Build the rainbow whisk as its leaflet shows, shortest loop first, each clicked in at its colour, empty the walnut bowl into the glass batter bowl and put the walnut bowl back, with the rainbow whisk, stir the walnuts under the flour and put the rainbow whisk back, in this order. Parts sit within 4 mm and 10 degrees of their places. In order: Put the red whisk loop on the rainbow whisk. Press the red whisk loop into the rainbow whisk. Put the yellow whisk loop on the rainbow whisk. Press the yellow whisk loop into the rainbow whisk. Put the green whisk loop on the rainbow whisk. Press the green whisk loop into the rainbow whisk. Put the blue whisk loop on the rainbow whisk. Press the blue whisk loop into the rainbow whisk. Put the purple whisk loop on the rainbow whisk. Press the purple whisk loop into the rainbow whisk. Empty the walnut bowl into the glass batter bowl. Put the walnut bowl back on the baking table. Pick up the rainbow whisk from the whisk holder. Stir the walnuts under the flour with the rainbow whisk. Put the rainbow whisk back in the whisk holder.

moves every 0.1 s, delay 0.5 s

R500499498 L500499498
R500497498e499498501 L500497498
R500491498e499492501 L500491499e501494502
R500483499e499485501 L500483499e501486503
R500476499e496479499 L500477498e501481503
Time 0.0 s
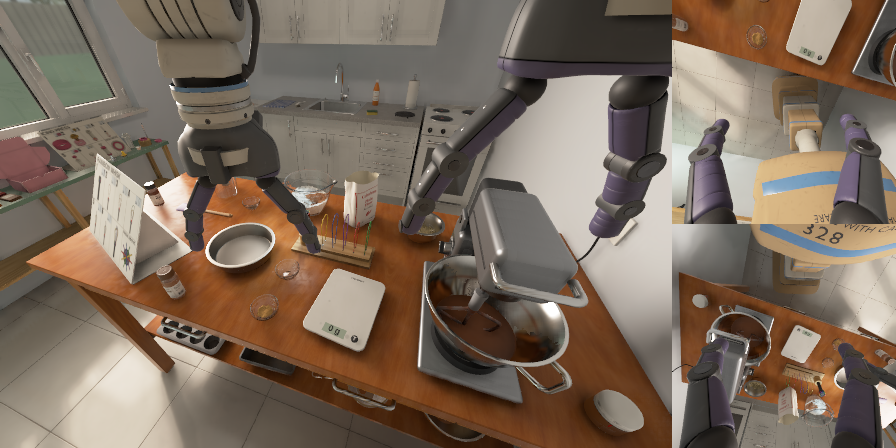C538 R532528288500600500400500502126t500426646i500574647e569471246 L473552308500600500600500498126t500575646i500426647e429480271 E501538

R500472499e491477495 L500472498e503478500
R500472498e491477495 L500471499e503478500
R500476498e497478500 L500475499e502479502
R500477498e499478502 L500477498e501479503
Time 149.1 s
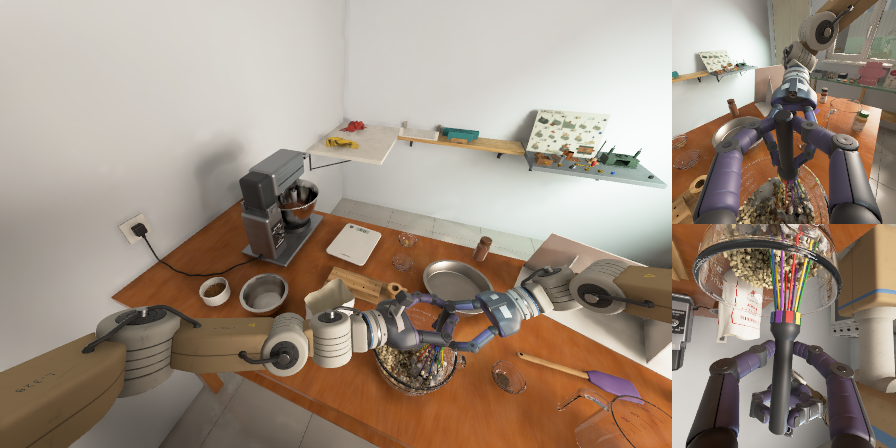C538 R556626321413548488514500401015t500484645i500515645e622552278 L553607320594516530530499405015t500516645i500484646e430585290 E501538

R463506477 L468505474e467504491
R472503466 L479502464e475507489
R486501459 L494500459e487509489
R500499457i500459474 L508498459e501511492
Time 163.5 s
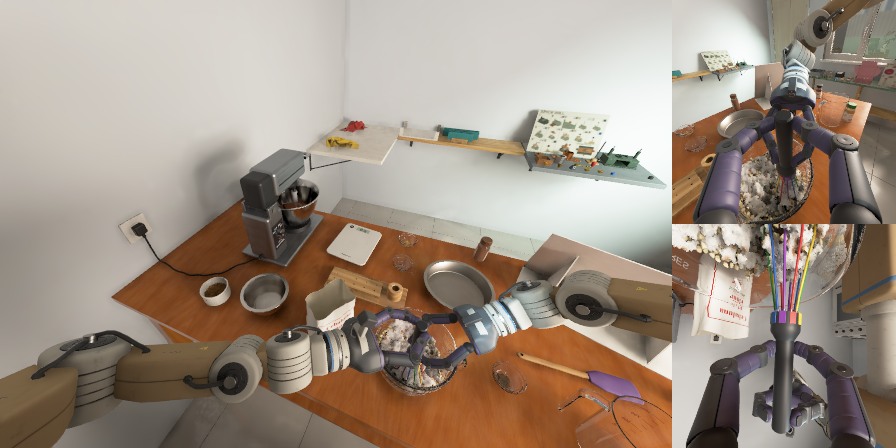C538 R543627310413549489513501401014t500485645i500516646e624557275 L539608309594516530530499405015t500516645i500484646e415591283 E501538

R479502534 L475502530e489491508
R469499526 L465500521e477493506
R462498511 L461498506e467497501
R459497497 L461497491e463499496
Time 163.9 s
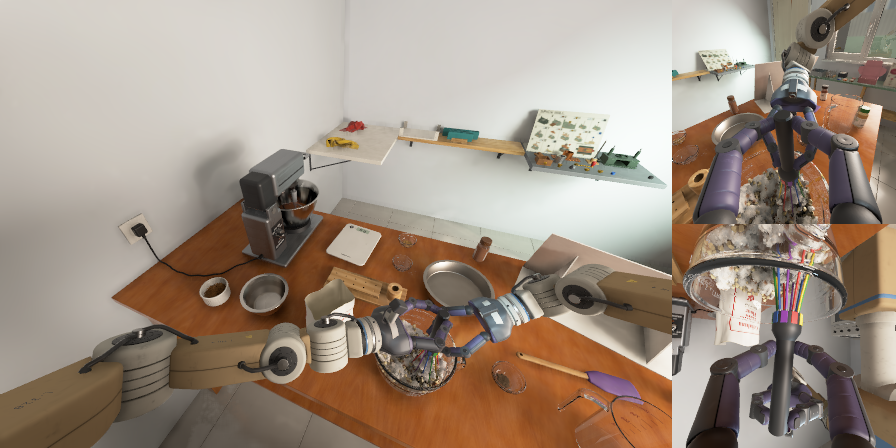C538 R554632320413548488514500401015t500485645i500516646e620558278 L551613320594516530530499405015t500515645i500484646e430591285 E501538

R464495480 L468495476e465501492
R471493471 L477493469e471502490
R481495477i500457472 L488494476e484502493
R490497490 Le496500499
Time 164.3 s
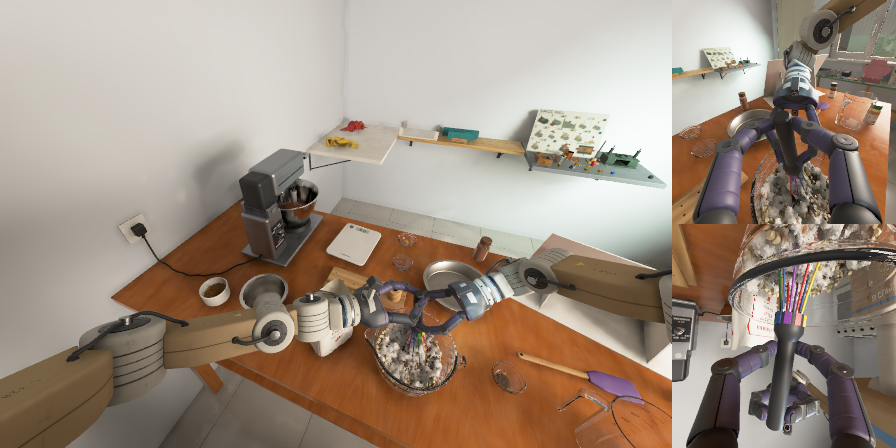C538 R545633332413549487514499401014t500486645i500517646e607562287 L540614332594516530531498405015t500515645i500484646e426588288 E501538

L500498499
hold
hold
R495498497
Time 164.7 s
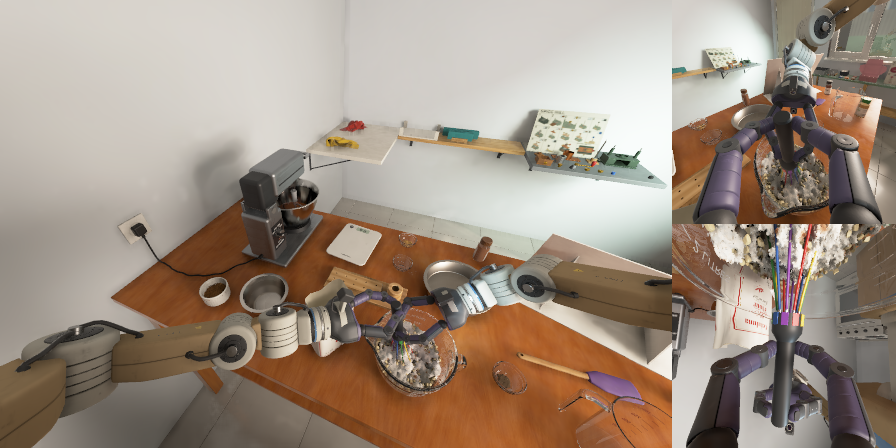C538 R534632324414550489513500401014t500486645i500517646e611562285 L529613323594516530531498405015t500515645i500484646e411588284 E501538

hold
Lt500472485i500543470
hold
hold
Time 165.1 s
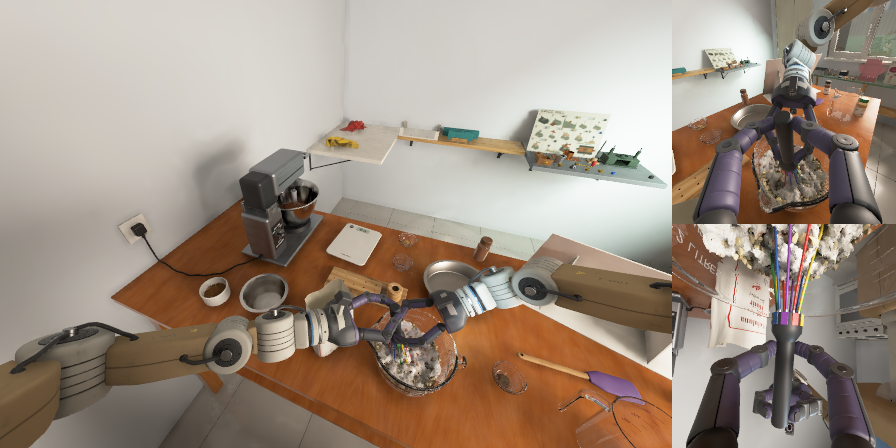C538 R533632323414549489513501401014t500486645i500516646e612562284 L528613322594516530531499405015t500515645i500484646e409588284 E501538

hold
hold
hold
hold
